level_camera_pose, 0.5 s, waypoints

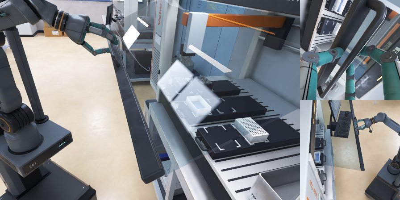R -122 180 643, 88 42 23, 41 -91 11, 34, tips 0 -23 145, 22 13 146, -23 13 147. Camera 562, 3 53 85, 100 -6 0
R469545411588542523541409511034t500500500i500500500m500500500

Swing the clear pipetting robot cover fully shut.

R487576415587544523543410511038t500493503i500501501
